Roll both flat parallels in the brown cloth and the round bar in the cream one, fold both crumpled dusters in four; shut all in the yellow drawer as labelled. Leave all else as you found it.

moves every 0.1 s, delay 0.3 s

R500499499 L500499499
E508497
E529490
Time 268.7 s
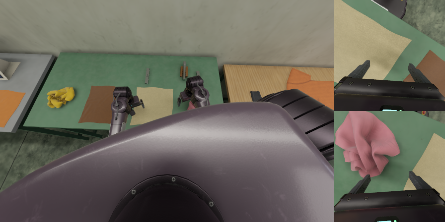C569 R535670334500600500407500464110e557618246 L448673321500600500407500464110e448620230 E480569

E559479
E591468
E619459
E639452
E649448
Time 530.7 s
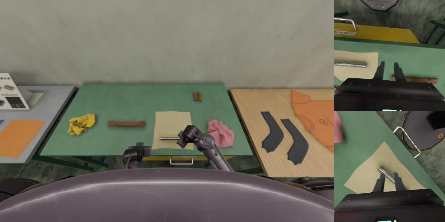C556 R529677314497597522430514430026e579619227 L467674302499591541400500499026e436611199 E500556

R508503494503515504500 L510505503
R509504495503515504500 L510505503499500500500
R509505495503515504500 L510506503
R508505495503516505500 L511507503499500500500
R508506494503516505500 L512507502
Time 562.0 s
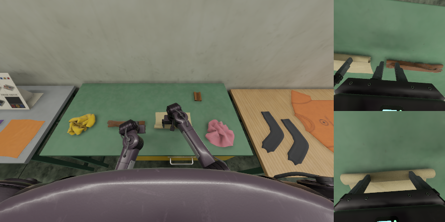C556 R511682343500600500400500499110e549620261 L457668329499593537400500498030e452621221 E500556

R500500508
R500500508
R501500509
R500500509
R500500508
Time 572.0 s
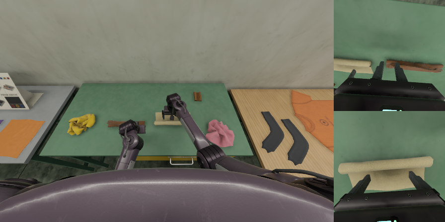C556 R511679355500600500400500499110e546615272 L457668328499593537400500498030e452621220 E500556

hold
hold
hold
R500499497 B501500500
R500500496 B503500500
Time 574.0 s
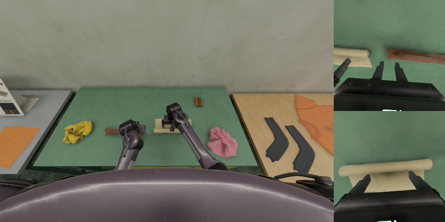C556 R511680338500600500400500499110e551621256 L457668328499593537400500498030e452621220 E500556

R501499491 B509500500
R501499492 B507500500
R500499494 B504500500
B502500500
hold
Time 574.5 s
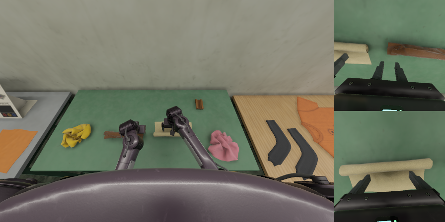C556 R511679333500600500400500499110e552622251 L457668328499593537400500498030e452621220 E500556

hold
hold
hold
R501500488
R501501476
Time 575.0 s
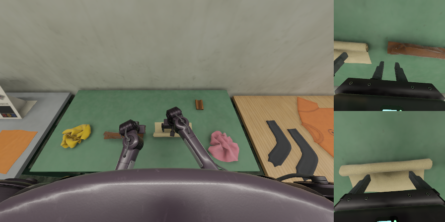C556 R511679333500600500400500499110e552622252 L457668329499593537400500498030e452621221 E500556

R502502472
R502501474
R501501484
hold
hold
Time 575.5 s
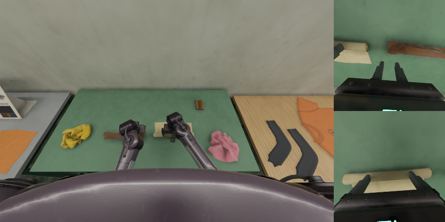C556 R511680321500600500400500498110e557623244 L457668329499593537400500498030e452621221 E500556

hold
R500509499
R501517498
R501516498
R500510500
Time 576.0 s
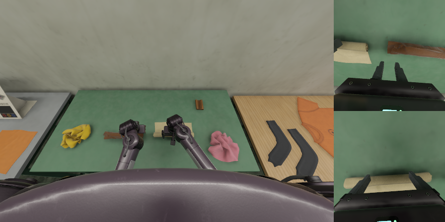C556 R511683321500600500400500499110e557623243 L457668329499593537400500498030e452621221 E500556

R500505502
R500501503
R500497504
R500494505
R500493506
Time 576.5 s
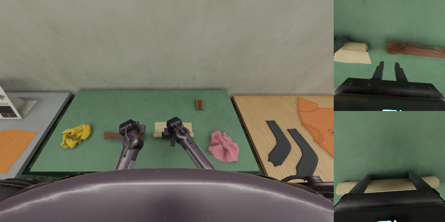C556 R511687322500600500400500499110e556623244 L457668329499593537400500498030e452621221 E500556

R500494506
R500495506
R500496507
R501496507
R501497507
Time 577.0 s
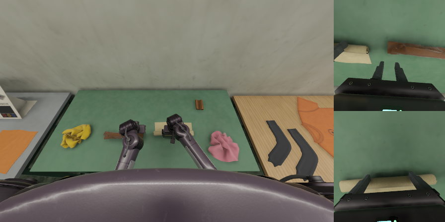C556 R511684326500600500400500499110e555623246 L457668329499593537400500498030e452621221 E500556

R501498508
R500498508
R500500508
R500501508
R501501508
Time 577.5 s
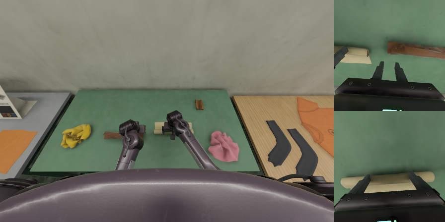C556 R511683331500600500400500499110e553622250 L457668329499593537400500498030e452621221 E500556

R501502508
R500502507
R501503507
R501503507499500500500
R500503506
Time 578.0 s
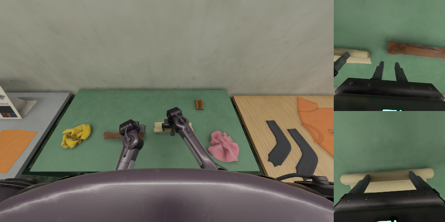C556 R511682335500600500400500499110e552622254 L457668329499593537400500498030e452621221 E500556

R500503506
R501503507
R501503507
R501502507
R501501507
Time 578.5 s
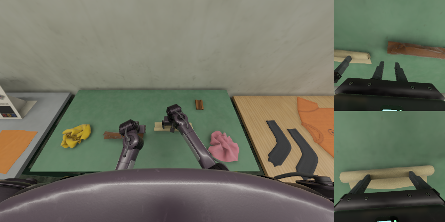C556 R511682340500600500400500499110e550620259 L457668329499593537400500498030e452621221 E500556

R500498508
R500493507
R501489505
R501492500
R500496494
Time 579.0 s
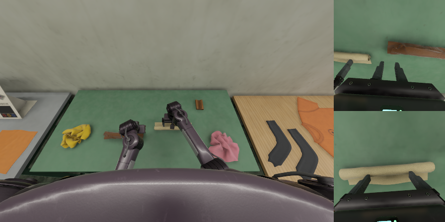C556 R511681345500600499400500499110e548619262 L457668328499593537400500498030e452621221 E500556

R500498487
R501499484
R501500489
hold
hold
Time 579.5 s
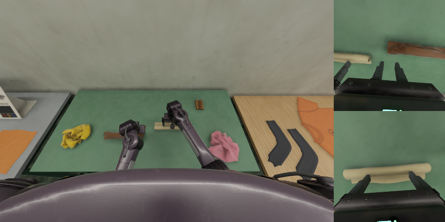C556 R511679341500600499400500499110e550620259 L457668328499593537400500498030e452621221 E500556

hold
R500500491
R500501483
R501502484
R501504489
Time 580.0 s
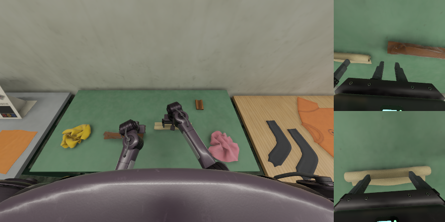C556 R511679339500600499400500499110e550621257 L457668328499593537400500498030e452621220 E500556

R500509495
R500514499
R500515501
R500513500
R500508501
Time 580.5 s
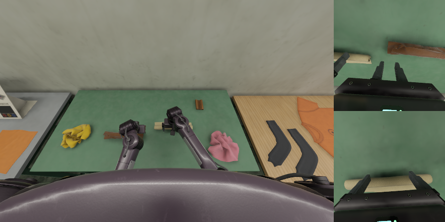C556 R511683335500600499400500499110e551622254 L457668329499593537400500498030e452621221 E500556

R500502502
R500497504
R500494506
R501493507
R501494506
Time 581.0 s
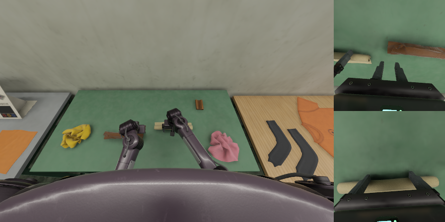C556 R511687336500600499400500499110e551621256 L457668329499593537400500498030e452621221 E500556

R501495506
R500496507
R500496507
R500497507
R500498508
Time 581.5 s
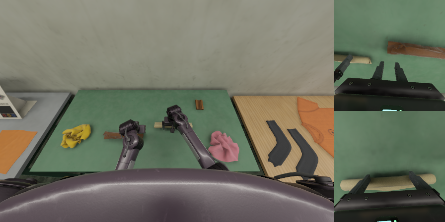C556 R511684340500600499400500499110e550620259 L457668329499593537400500498030e452621221 E500556

R501499509
R501500508
R500501508
R501501508
R501502508
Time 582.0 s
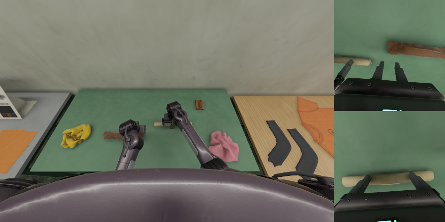C556 R511682346500600499400500499110e548619263 L457668329499593537400500498030e452621221 E500556

R500502507
R501502506
R501502507
R500502507
R500502507
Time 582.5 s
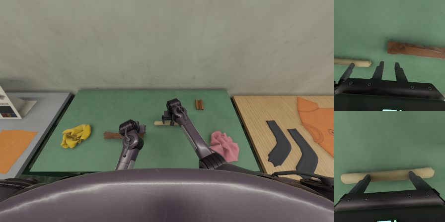C556 R511682350500600500400500499110e547617268 L457668329499593537400500498030e452621221 E500556

R501502507
R501502507
R501502507
R501501506
R501498505
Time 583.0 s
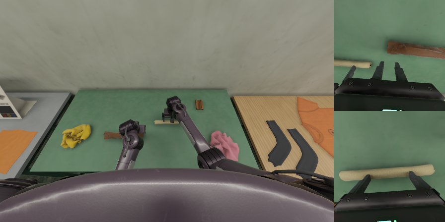C556 R511682355500600499400500499110e545615272 L457668329499593537400500498030e452621221 E500556

R501492502
R500487499
R500486496
R501488493
R501489491
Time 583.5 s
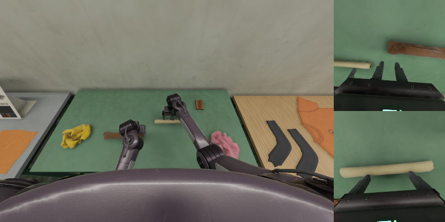C556 R511679357500600499400500499110e545614274 L457668328499593537400500498030e452621220 E500556

R501491490
R501495493
hold
R500499499
hold
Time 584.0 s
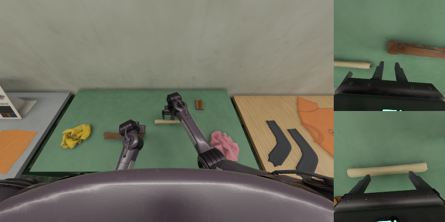C556 R511674354500600500400500499110e546616270 L457668328499593537400500498030e452621221 E500556

R501498497501500500493 L501498498500500500504
R507492486505500500500 L507493495
R514485474508500500500 L513488492500500500507
R517481468510500500500 L515486490
R517481467510500500493 L516486489500500500505
R516482468510500500500 L516486491
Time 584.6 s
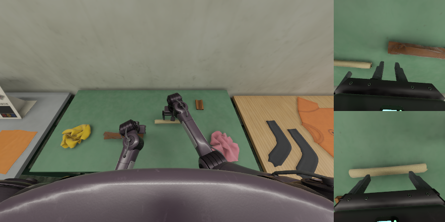C556 R514671348500600506400500499103e551620261 L460666327499593537400500498037e447621220 E500556

R515482470509500500493 L515487492500501500503
R515482470509500500500 L515486492
R516482469510500500493 L516486491500500500505
R516481468510500500500 L516486491
R515482470509500500493 L514487491
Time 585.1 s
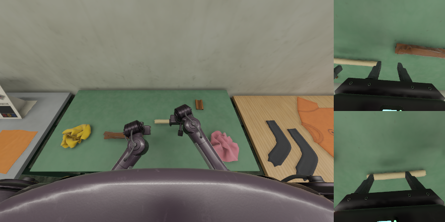C556 R522661333500597523400500499089e569623241 L467659323499593537400500499045e428621231 E500556

R509489481505500500500 L508492494
R502497494501500500493
L501499499
R499500500500500500493
hold
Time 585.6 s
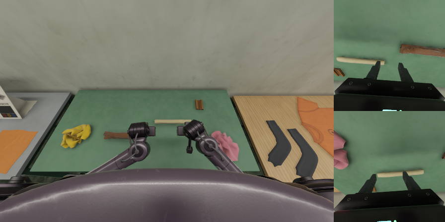C556 R528653320499593537400500499068e587617232 L473654320499593538400500498050e415617244 E500556

R501500498500500500493
hold
R500499499500500500496
L500499498
hold
